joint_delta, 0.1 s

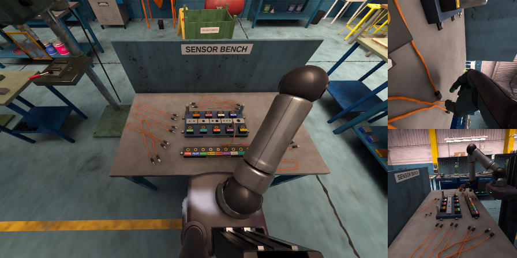R joints 30 48 -20 127 -9 -50 -40, 365 -358 45, -2 -71 -71, 100 -3 0, 9, tips 15 30 124, 15 65 125, 7 43 74, -10 40 66, -22 39 60. Torso joints 751. Base. Head 0 57. Camera 12 152 763, 54 0 -84, 0 -100 0

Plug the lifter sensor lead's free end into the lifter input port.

R505531504495506475500501t500500500i500500500m500500500r500500500l500500500 B500500500
